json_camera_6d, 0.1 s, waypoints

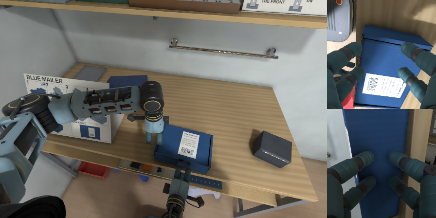R 83 247 608, 28 -45 85, -10 86 50, 16, tips 19 -17 131, 19 16 131, -19 16 131, -19 -16 131. L -28 101 578, 2 61 79, 8 -79 61, 46, tips 19 31 131, 19 -32 131, -19 -32 131, -19 31 131. Base. Camera 1496, 0 -66 -75
{"right": {"position": [0.083, 0.247, 0.608], "rotation": [0.954, 0.227, -0.197, -0.102, 0.862, 0.496], "gripper": 0.016, "thumb": [0.019, -0.017, 0.131], "index": [0.019, 0.016, 0.131], "middle": [-0.019, 0.016, 0.131], "ring": [-0.019, -0.016, 0.131]}, "left": {"position": [-0.028, 0.101, 0.578], "rotation": [-0.997, -0.048, 0.067, 0.079, -0.789, 0.609], "gripper": 0.046, "thumb": [0.019, 0.031, 0.131], "index": [0.019, -0.032, 0.131], "middle": [-0.019, -0.032, 0.131], "ring": [-0.019, 0.031, 0.131]}, "base": [0.000, 0.000, 0.000]}

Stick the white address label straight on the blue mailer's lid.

{"right": {"position": [0.085, 0.239, 0.615], "rotation": [0.954, 0.227, -0.196, -0.103, 0.863, 0.495], "gripper": 0.016, "thumb": [0.019, -0.016, 0.132], "index": [0.019, 0.016, 0.131], "middle": [-0.019, 0.017, 0.131], "ring": [-0.019, -0.017, 0.131]}, "left": {"position": [-0.099, 0.073, 0.591], "rotation": [-0.999, 0.030, -0.025, -0.039, -0.756, 0.653], "gripper": 0.046, "thumb": [0.019, 0.031, 0.131], "index": [0.019, -0.032, 0.131], "middle": [-0.019, -0.032, 0.131], "ring": [-0.019, 0.031, 0.131]}, "base": [0.000, 0.000, 0.000]}
